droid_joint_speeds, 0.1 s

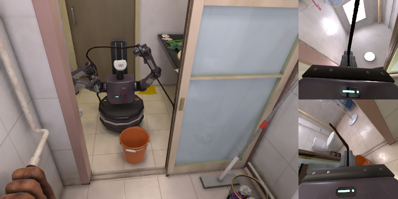R joints 154 66 -86 124 -80 12 14, 436 -186 702, 85 29 -44, -13 -69 -71, 4. L joints 145 25 -76 55 -40 -20 71, 577 141 1112, 89 -18 42, -5 88 48, 4. Torso joints 30. Camera 1818 22 1556, -82 13 -56, 13 99 4

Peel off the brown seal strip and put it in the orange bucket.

[0.12, 0.42, 0.20, -0.13, -0.22, -0.07, -0.09, 1.00, 0.00, 0.00, 0.00, 0.00, 0.00, 0.00, 0.00, 1.00, 0.000]
